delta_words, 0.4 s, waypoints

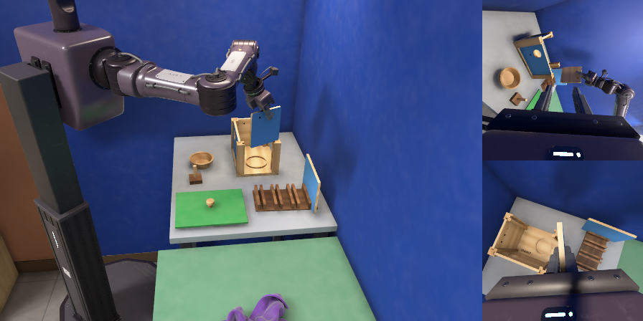R 107 613 1237, 40 88 25, 53 0 -85, 9. L -285 585 1386, 95 29 -14, 25 -94 -25, 40. Base. Camera 1766, 1 55 84, 100 -2 0

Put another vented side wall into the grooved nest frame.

R left 14 down 6 away 41 cw 22 close 9 L right 0 B500500500
